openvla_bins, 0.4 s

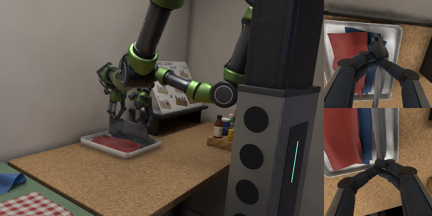R -77 73 1259, 5 94 33, 61 -29 74, 0, tips 0 -3 141, 12 3 143, -12 6 145. L -215 47 1364, -10 95 30, 61 -19 77, 0, tips 0 5 142, 12 -6 145, -12 -7 145. Base. Camera 1226, 6 -98 -19

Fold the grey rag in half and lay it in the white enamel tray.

126 131 126 128 128 128 1 128 128 128 128 128 128 128 128 128 126 131 126 130 128 126 0 128 128 128 128 128 128 128 128 128 128 128 128
